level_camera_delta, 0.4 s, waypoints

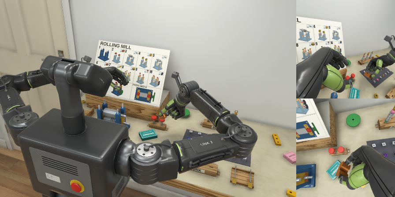R 81 676 1003, -73 68 5, 54 54 65, 14, tips 14 27 124, 15 68 125, 6 44 63, -10 42 56, -22 42 51. L -108 552 1057, 73 60 -31, -53 22 -82, 38, tips 15 -21 124, 21 -73 125, 4 -74 125, -12 -75 122, -28 -77 109. Base. Camera 821, 1 51 86, 100 -2 0

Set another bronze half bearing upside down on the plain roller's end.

R467452504495521556486t502518495i503482495m500500500r500499501l501499500 L527483493491508467502t499502500i500499501m500500501r500499500l500500500 B500500500
